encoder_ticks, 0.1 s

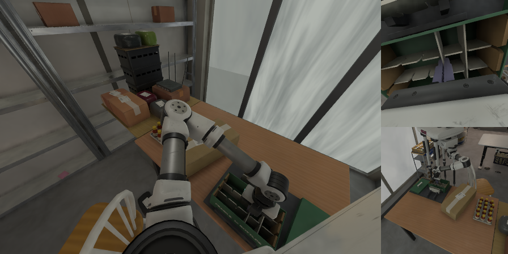R joints 11 103 106 137 93 70 -83, 317 -318 70, -1 0 -100, -89 -45 1, 2. Torso joints 619. Base. Head -21 41. Camera 249 -30 668, 70 -26 -66, -35 -94 0
2175,3214,3254,3602,3103,2841,1099,2,619,0,0,2048,1814,2518

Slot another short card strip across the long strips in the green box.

2177,3209,3263,3599,3109,2839,1099,0,619,0,0,2048,1816,2519
